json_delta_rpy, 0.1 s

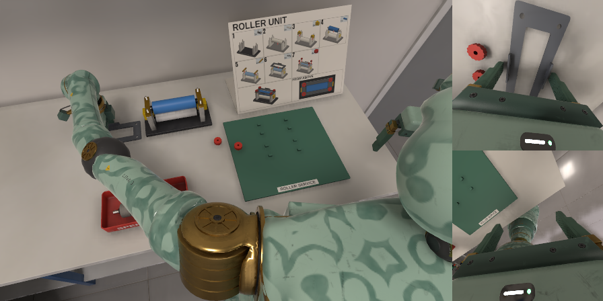R 350 -176 1067, 0 0 -100, -9 -100 0, 110. L 473 652 877, -1 0 -100, 96 29 -1, 95. Base. Camera -5 225 1584, 52 3 -85, 7 -100 0

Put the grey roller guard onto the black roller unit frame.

{}
